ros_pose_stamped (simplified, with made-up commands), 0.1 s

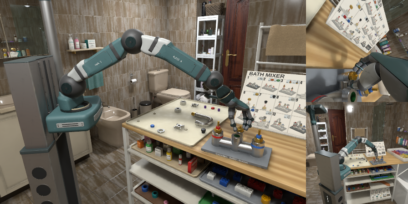R 773 -162 971, 3 -28 -96, 99 13 0, 30, tips 15 24 125, 24 69 126, 7 69 125. Base. Camera 358 -923 1359, 6 95 -31, 100 -8 -4
pose: {position: {x: 0.7725, y: -0.1615, z: 0.9705}, orientation: {x: 0.651, y: 0.746, z: -0.094, w: 0.105}}
gripper: {position: 0.0304}
thumb: {thumb_x: 0.0152, thumb_y: 0.0238, thumb_z: 0.1247}
index: {index_x: 0.0243, index_y: 0.0695, index_z: 0.1257}
middle: {middle_x: 0.0066, middle_y: 0.0691, middle_z: 0.1253}
base: {forward: 0.0000, left: 0.0000, turn_left: 0.000}

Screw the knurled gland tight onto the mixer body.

pose: {position: {x: 0.7720, y: -0.1614, z: 0.9707}, orientation: {x: 0.651, y: 0.746, z: -0.094, w: 0.105}}
gripper: {position: 0.0282}
thumb: {thumb_x: 0.0151, thumb_y: 0.0270, thumb_z: 0.1246}
index: {index_x: 0.0238, index_y: 0.0665, index_z: 0.1257}
middle: {middle_x: 0.0065, middle_y: 0.0666, middle_z: 0.1253}
base: {forward: 0.0000, left: 0.0000, turn_left: -0.001}
